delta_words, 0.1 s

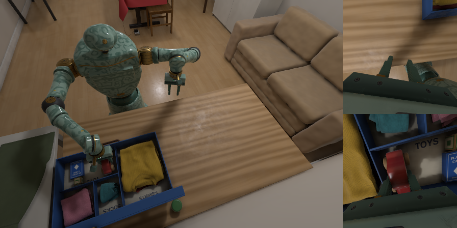R -323 860 240, 2 100 -9, -95 0 -30, 38. L 38 696 602, -3 99 -17, -100 -2 4, 38. Base. Camera 1677, 3 84 54, 100 -4 0

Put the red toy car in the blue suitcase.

R down 4 close 5 L right 0 B500500500
